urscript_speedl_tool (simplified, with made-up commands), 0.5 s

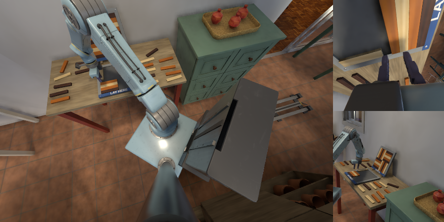R -452 617 495, -1 99 -16, 28 -15 -95, 30. Camera 685, 0 93 37, 100 0 0

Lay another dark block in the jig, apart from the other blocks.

speedl(in_tool([-0.231, -0.050, -0.017, 0.12, -0.29, 0.01]), a=5)
rq_move(148)
